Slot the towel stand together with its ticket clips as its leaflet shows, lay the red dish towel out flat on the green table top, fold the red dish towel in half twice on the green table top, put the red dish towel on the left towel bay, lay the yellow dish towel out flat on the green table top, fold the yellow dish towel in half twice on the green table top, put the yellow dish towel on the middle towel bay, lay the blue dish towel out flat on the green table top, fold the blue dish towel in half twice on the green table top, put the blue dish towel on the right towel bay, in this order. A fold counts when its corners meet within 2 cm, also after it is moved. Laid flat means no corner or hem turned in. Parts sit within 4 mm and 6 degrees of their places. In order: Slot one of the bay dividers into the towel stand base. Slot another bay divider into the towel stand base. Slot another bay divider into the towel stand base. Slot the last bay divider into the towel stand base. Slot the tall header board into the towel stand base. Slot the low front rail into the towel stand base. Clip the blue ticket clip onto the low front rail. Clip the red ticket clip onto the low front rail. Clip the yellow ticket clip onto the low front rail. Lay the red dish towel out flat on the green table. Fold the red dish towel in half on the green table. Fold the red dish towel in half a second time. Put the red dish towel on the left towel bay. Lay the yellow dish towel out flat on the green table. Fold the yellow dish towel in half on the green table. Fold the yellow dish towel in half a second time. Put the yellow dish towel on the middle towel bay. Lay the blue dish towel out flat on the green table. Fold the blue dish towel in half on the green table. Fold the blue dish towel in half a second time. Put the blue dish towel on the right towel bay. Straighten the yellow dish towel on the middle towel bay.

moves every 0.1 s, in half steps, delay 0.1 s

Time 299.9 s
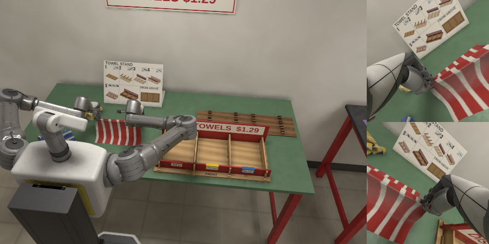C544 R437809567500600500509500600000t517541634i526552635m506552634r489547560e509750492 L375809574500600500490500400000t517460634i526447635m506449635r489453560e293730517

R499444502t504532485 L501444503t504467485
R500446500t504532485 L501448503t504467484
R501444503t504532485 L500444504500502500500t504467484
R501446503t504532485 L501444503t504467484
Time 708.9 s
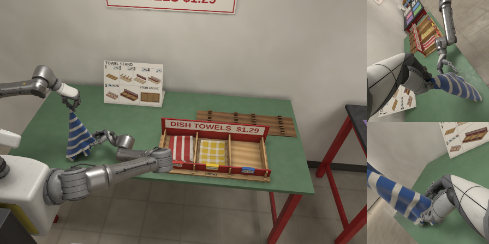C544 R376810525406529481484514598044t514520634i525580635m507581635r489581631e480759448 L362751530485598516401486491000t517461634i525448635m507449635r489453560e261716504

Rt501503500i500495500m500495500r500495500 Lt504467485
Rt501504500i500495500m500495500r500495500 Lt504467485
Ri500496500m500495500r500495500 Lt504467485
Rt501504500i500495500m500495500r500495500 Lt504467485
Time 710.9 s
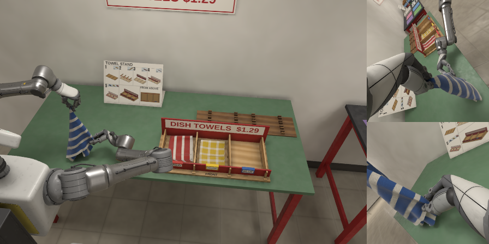C544 R376810525406529481484514598000t516539636i526555636m507554637r489552631e480759448 L362751530485598516401486491000t517461634i525448635m507449635r489453560e261716504

Rt505536483i495480491m499488493 Lt504467485
Rt504535484 Lt504467485
Rt504535484 Lt504467485
Rt504535484 Lt504467485
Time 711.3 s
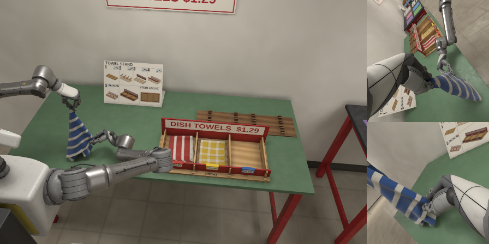C544 R376810525406529481484514598000t517541635i524554636m508553636r489551631e480759448 L362751530485598516401486491000t517461634i525448635m507449635r489453560e261716504

Rt504535484 Lt504467485
Rt504535484 Lt504467485
Rt504535484 Lt504467485
Rt504534484 Lt504467485
R499496497499500497500t504534484 L497498498t504467485
R502492497500502496500t504534484 L494498499500496500500t504467485
R505484496504506493500t504534484 L488496500497490501500t504467485
R510478494504508489500t504534484 L482496499496486502500t504467485
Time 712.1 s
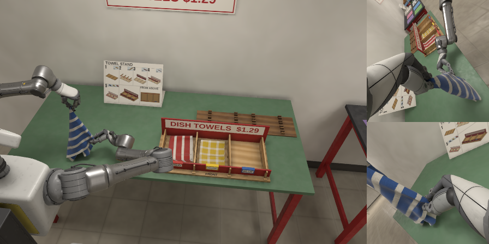C544 R377809525407531482486514598000t517541635i524555636m508553636r489551631e481758448 L362751530484598515402486489000t517461634i525448635m507449635r489453560e261716503

R511474493505510487500t504534484 L479494500495482501500t504467485
R510470494507512483500t504534484 L477496500495480501500t504467485
R512468495507514483500t504534484 L477496500495478501500t504467485
R511466493507514483500t504534484 L477496500494478503500t504467485
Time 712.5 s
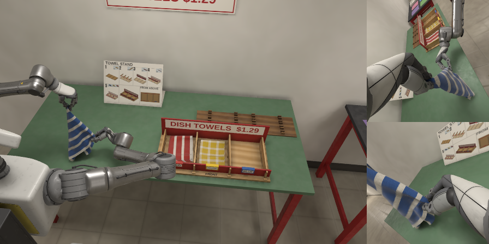C544 R380804525410542491495510599000t517541635i524555636m508553636r489551631e484760441 L358751531481598509404484476000t517461634i525448635m507449635r489453560e259715503

R511466493507514483500t504534484e508502482 L478498501494478503500t504467485
R510466494505514482500t504534484 L478498501492478502500t504467485
R509466496505512482500t504534484 L477498500493478500500t504467485
R506468494504508481500t504534484 L479498500495480501500t504467485
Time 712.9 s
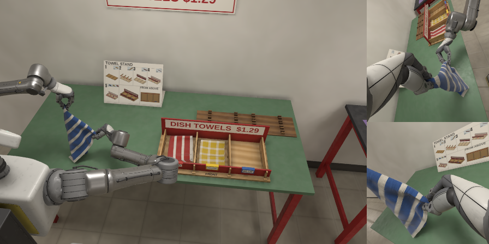C544 R383797524416553503507505600000t517541635i524555636m508553636r489551631e487761436 L353750531479598500410481462000t517461634i525448635m507449635r489453560e257714502

R506468494498504480500t504534484 L480500498495480501500t504467485
R505468496493500480500t504534484 L482498499495480501500t504467485
R505468496491498479500t504534484 L482500499495480501500t504467485
R505470496491498479500t504534484 L483500497494482503500t504467485
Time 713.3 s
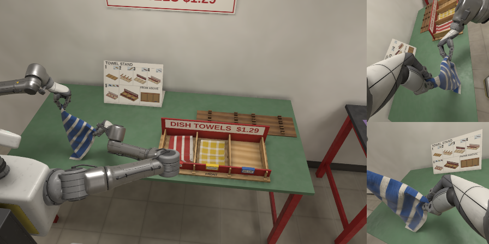C544 R385792524424565504510506599000t517541635i524555636m508553636r489551631e488751439 L349750531479597493417478449000t517461634i525448635m507449635r489453560e254713501

R505468496491498479500t504534484 L481500496494482503500t504467485
R503468495490498478500t504534484 L484498496495482501500t504467485e493490496
R503468495490498478500t504534484 L484498496496482502500t504467485
R504468493490496478500t504534484 L482500495496480502500t504467485
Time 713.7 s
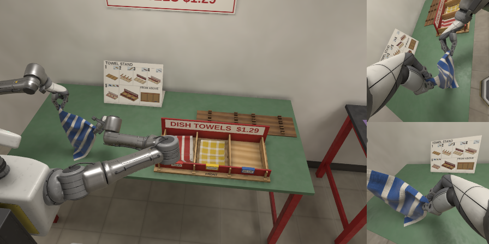C544 R387786523435576499510511599000t517541635i524555636m508553636r489551631e488736444 L346751530479597485425474440000t517461634i525448635m507449635r489453560e253711500

R504468493490496478500t504534484 L482500495495480501500t504467485
R501468494490498478500t504534484 L483500493495482501500t504467485
R501470494490496478500t504534484 L485500494495482501500t504467485
R501470494487496479500t504534484 L485500494495482501500t504467485
